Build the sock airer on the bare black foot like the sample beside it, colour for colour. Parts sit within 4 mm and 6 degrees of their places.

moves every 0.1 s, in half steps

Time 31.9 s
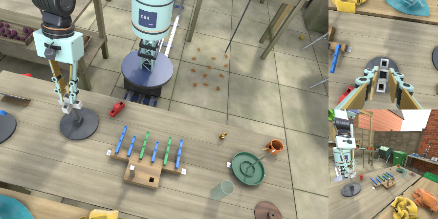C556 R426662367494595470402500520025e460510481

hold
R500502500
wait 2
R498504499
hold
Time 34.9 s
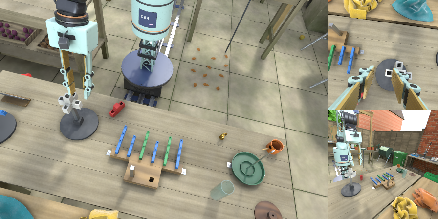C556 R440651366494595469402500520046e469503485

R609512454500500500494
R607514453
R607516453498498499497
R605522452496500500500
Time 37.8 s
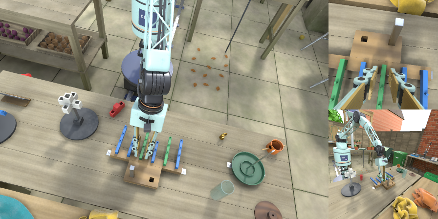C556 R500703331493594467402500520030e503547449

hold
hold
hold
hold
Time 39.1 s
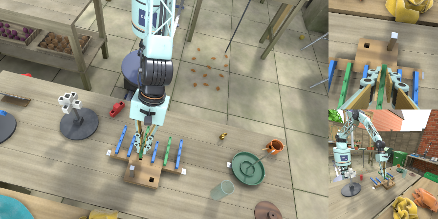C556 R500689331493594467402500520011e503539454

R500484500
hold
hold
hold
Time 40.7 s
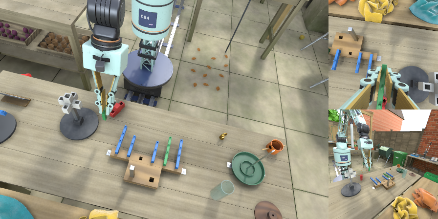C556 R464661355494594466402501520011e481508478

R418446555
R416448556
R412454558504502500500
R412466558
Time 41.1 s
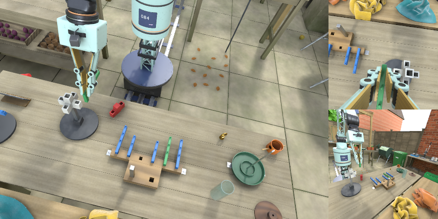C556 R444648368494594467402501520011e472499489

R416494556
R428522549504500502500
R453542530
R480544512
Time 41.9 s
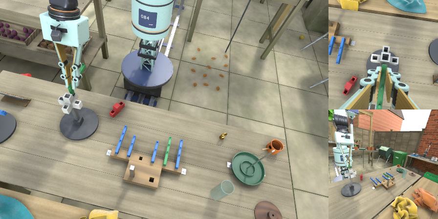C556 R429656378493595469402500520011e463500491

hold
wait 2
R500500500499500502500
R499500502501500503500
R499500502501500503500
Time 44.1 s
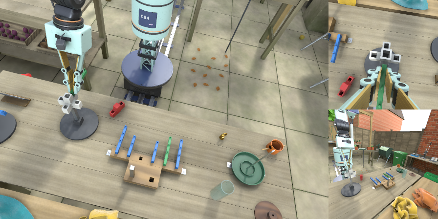C556 R429664379492595469402498520011e463503487

hold
hold
R500502500500500500520
hold
hold
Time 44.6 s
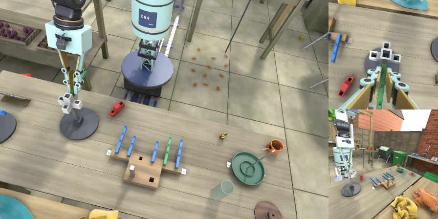C556 R429664379492595469402498520012e463503487

hold
hold
hold
R500496500
R502484505
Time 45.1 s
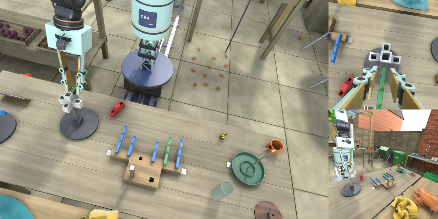C556 R429664379492595469402498520031e463503487

R506466510
R523450503
R543444490
R565464466
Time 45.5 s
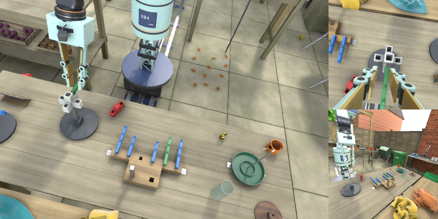C556 R433655379492594468402498520031e467498492

R579488446
R586510432500500500500
R585518429498500499500
R581524429
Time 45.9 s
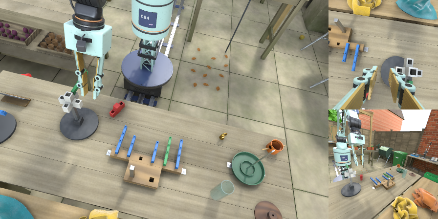C556 R448654369491595469402498520031e476502485

R578532430
R576542433496500498500
R571552435
R560566439495498497500
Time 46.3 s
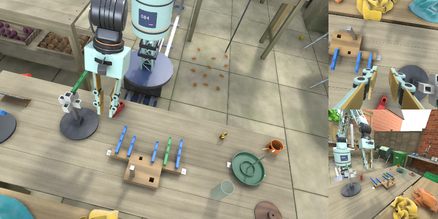C556 R466662353491595469402498521031e484513473

R550578445
R540588453
R529594461
R514590471
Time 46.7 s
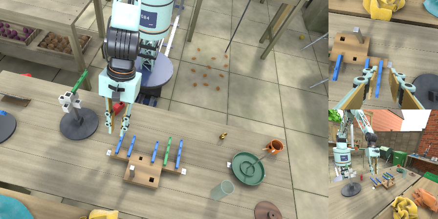C556 R475680343492595469402499520031e488527462

R507578481
R503554490
R499534497496500498500
R498514499
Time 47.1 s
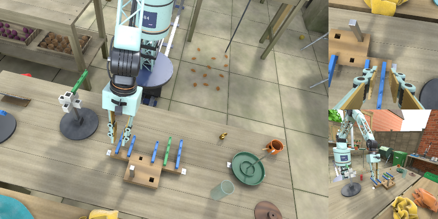C556 R476692340493594467402499520031e488535456

R497506501
hold
hold
R498518495
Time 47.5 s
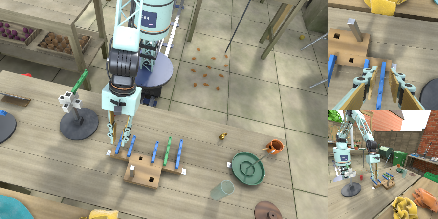C556 R476693340493594467402500520031e488535456

R497536487499500502500
R495550484
R497544485
R496530489
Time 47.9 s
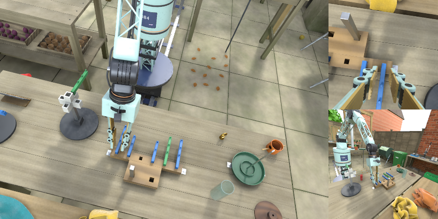C556 R475701337493594467402499520031e488542452

R499518493
hold
hold
hold
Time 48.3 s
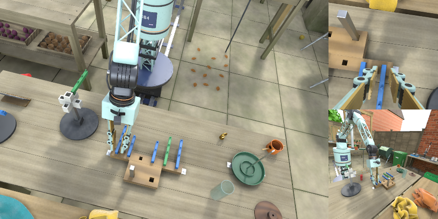C556 R475703336493594466402500520031e488544452

R500504500500500500469
hold
hold
hold
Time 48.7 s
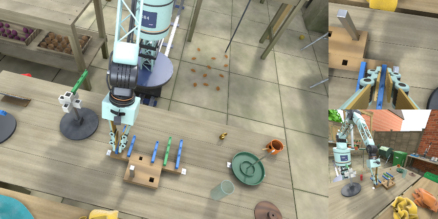C556 R475703336493594466402500520011e488544451

hold
hold
R500498500
R500486500
R500466500
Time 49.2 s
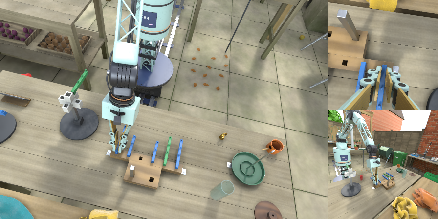C556 R475702336493594466402500520011e488543452

R500444500
R501434498
R499440497
R500454500
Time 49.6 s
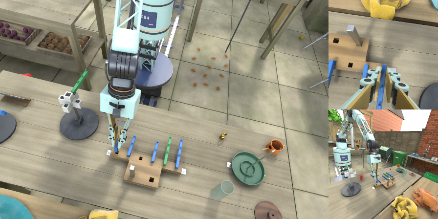C556 R475690336493594466402500520011e488536456

R500474500
R500490500
hold
hold
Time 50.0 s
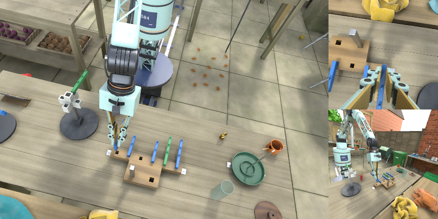C556 R475687336493594467402500520011e488535457

hold
hold
R499484502500504500500
R496466503500510500500
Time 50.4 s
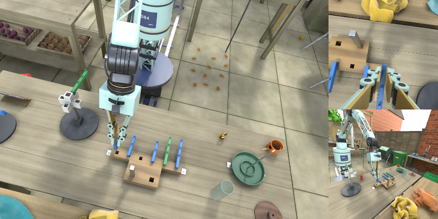C556 R475685336492594466402500522011e488534457

R492454507500520500500
R488456510501530498500
R485462512501536498500
R481462515501538498500
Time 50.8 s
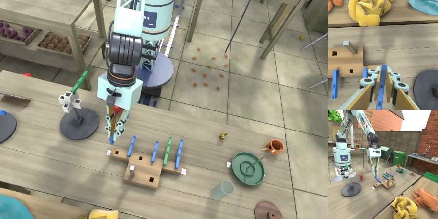C556 R472676338487594468410502543011e489529461

R478464518502540501500
R477466520502540501500
R474470520502540501500
R473470522500540500500
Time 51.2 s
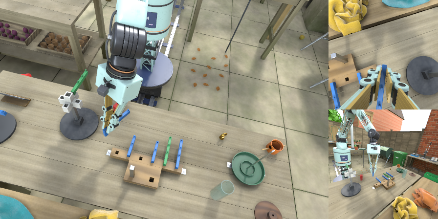C556 R467669343479594473425502567011e491525463

R473470522501538498500
R473472522501538498500
R470476523501540498500
R469478525500540500500
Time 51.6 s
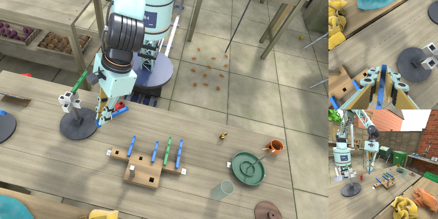C556 R461664347474594479447504585011e490522465

R471478526502538501500
R471478526502538501500
R469478525500540500500
R469478525500540500500
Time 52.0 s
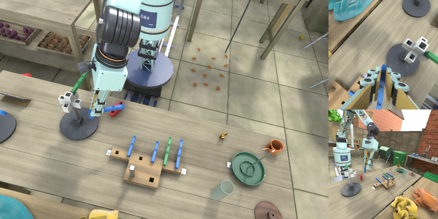C556 R455659353470594487473505596011e488521466

R469478525500538500500
R469480525500538500500
R469480527500538500500
R469480527500538500500
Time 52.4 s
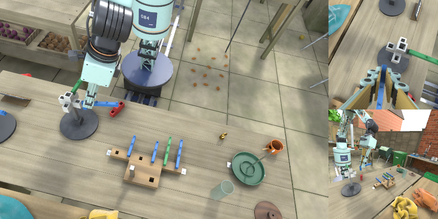C556 R448655358468595494500506600011e486520467

R464480531500538500500
R459484533500534500500
R463500528502520501500
R475516519502508501500
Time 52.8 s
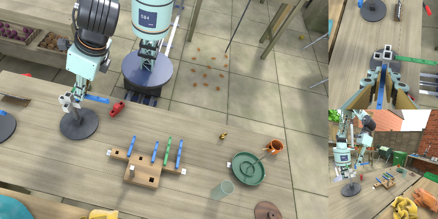C556 R441653364468595500520506598011e482519468

R489522508
R498514504
hold
R501502498
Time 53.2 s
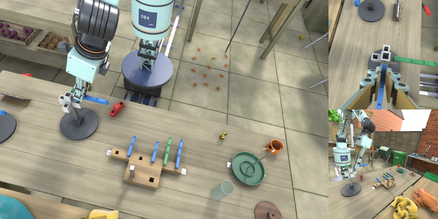C556 R440656365467595501520506598011e481520467

hold
hold
hold
R501500503
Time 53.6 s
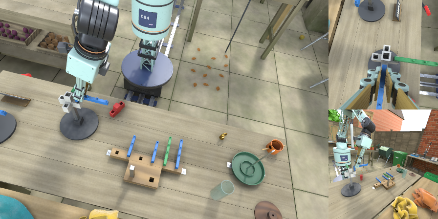C556 R440656365468595501520506598011e481521467

R502500505497500501500
R500504504
R501506503
R500512500
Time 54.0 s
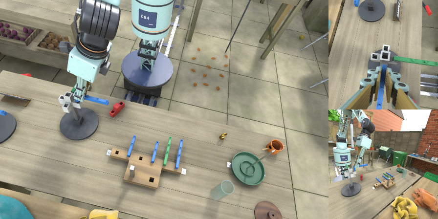C556 R440657365467594500520507598011e481519468

R501512498
R499510497
R500510500
R500514500
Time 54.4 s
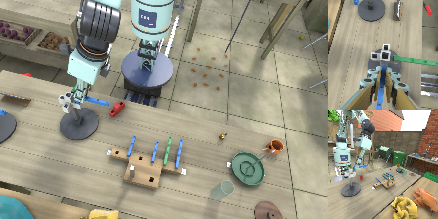C556 R440658365467594500520507598011e481521467

R500500500
R497500501
hold
hold
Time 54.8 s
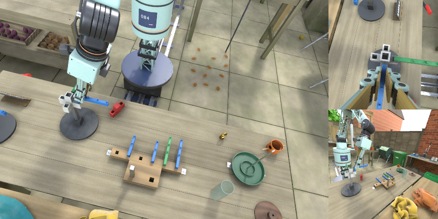C556 R440658365467594500520507598011e481520467

hold
hold
R500498500
R500494500
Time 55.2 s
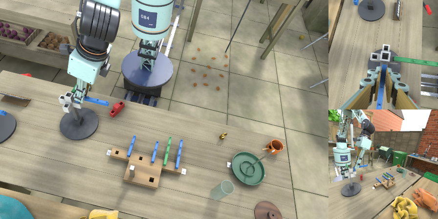C556 R440658365467594500520507598011e481520467

R500490500
R500490500
R499492502
hold
